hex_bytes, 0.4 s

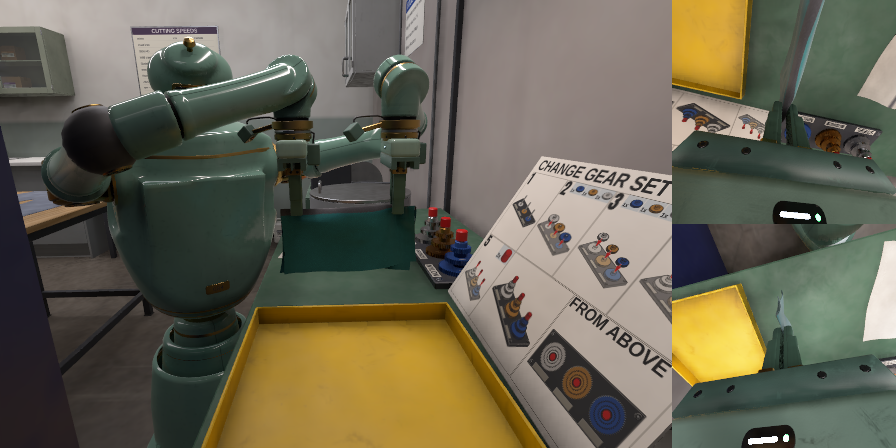R -73 142 640, 1 100 0, -3 0 100, 2. L 109 142 648, 0 100 0, -4 0 100, 8. Base. Camera 322, 0 26 97, 100 1 0

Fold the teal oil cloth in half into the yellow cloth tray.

800800800800800800F94800800800800800800F5D8407D67FC
